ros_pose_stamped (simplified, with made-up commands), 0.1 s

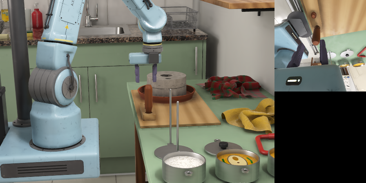R 371 187 930, 0 0 -100, 100 0 0, 45. Camera 194 -1308 1285, 8 96 -26, 100 -9 -2
pose: {position: {x: 0.3711, y: 0.1866, z: 0.9297}, orientation: {x: -0.708, y: -0.706, z: 0.001, w: 0.000}}
gripper: {position: 0.0451}

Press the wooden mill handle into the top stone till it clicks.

pose: {position: {x: 0.3738, y: 0.1769, z: 0.8957}, orientation: {x: -0.709, y: -0.705, z: 0.002, w: 0.001}}
